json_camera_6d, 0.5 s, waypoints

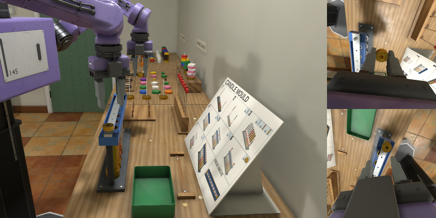R -142 -20 713, -2 94 35, -84 17 -51, 44. L -90 -140 1029, -2 94 35, 100 0 4, 29. Base. Camera 498, 2 -93 -35
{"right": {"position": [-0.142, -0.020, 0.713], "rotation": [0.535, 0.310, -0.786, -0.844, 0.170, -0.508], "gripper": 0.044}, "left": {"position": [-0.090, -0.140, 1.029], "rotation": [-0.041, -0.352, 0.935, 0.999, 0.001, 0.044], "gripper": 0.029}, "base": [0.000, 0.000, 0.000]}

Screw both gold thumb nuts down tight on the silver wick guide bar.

{"right": {"position": [-0.137, -0.017, 0.712], "rotation": [0.535, 0.314, -0.784, -0.844, 0.167, -0.509], "gripper": 0.044}, "left": {"position": [-0.086, -0.137, 1.028], "rotation": [-0.042, -0.354, 0.934, 0.999, 0.008, 0.047], "gripper": 0.018}, "base": [-0.001, 0.000, -0.001]}
